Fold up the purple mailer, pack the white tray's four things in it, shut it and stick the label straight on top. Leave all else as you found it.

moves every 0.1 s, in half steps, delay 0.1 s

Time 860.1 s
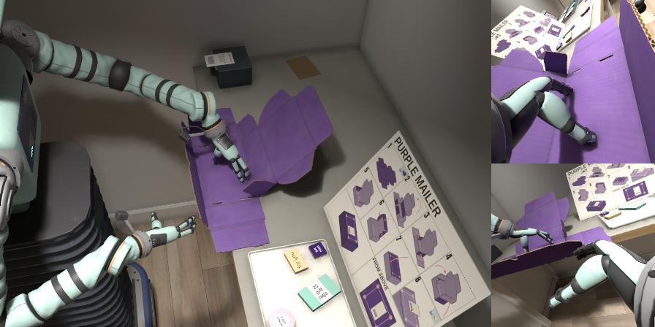C548 R451767436508542590599506488081t513489603i518590604m504590605e363756360 L486772480503600499423503564081t513509603i517411604m504410605e407733537

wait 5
R528490502500492500500
R556482505500484500500
R565482513500480500500
R559482520500476500500 Lm500506501
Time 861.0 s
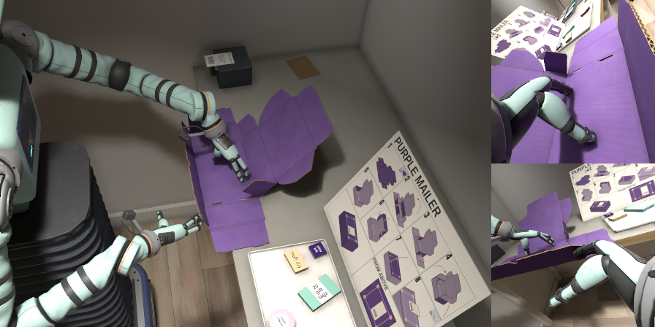C548 R458765437501542591600506496081t513489603i518589604m504590605e379755354 L486772480503600499423503564081t513509603i517411604m504410605e407733537

R550484535500472500500
R537486548500470500500
R518492555498470500500
R497498556498470500500e564486517
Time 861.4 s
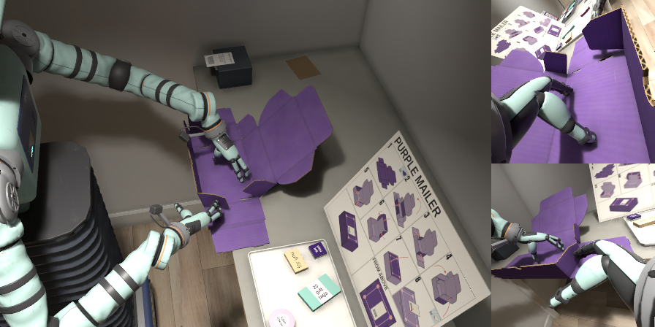C548 R467762444484542589599506514081t513489603i517589604m504590605e398750351 L486772480502600499423503564081t513509603i517411604m503410605e407733537

R478504551500470500500
R465510540500472500500i501500500
R464512525500476500500 Lt501497500m501506502
R469510514500482500500
